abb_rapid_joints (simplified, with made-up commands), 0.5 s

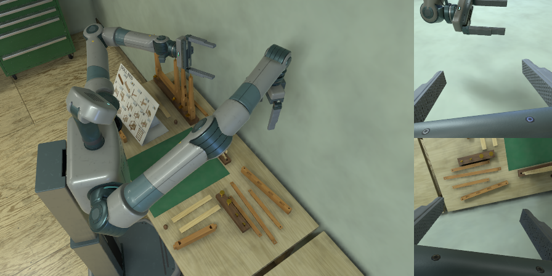R joints 130 -4 -120 44 -41 99 -139, 673 22 1465, 0 0 -100, 0 100 0, 128. L joints 57 95 -46 131 15 9 7, 537 310 1490, 69 -72 13, -6 -23 -97, 128. Torso joints 873. Base. Camera 253 -760 2448, 15 58 -80, 97 -23 2
T_ROB_R: MoveAbsJ [129.7,-3.9,-120.1,44.3,-40.7,99.2,-138.7], v10, fine, tool0;
T_ROB_R: g_MoveTo 128.0;
T_ROB_L: MoveAbsJ [57.4,95.0,-46.2,130.8,14.7,8.8,7.2], v10, fine, tool0;
T_ROB_L: g_MoveTo 128.0;
Set_torso [872.6];
Set_base [0.0,0.0,0.0];

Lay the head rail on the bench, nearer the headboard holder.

T_ROB_R: MoveAbsJ [129.8,-3.9,-120.4,44.5,-40.4,99.0,-138.7], v10, fine, tool0;
T_ROB_L: MoveAbsJ [71.6,83.4,-59.6,128.3,-21.8,39.7,-2.8], v300, fine, tool0;
